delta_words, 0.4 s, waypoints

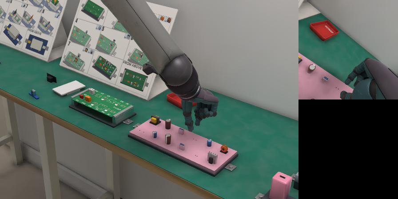R 121 655 1069, 0 100 1, 64 -1 77, 6, tips 15 32 125, 15 62 125, 7 44 74, -10 40 66, -22 39 59. Camera 726, 0 48 88, 100 0 0

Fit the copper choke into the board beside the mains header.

R right 77 down 6 near 50 tipnear 1t500500500i500500500m500500500r500500500l500500500
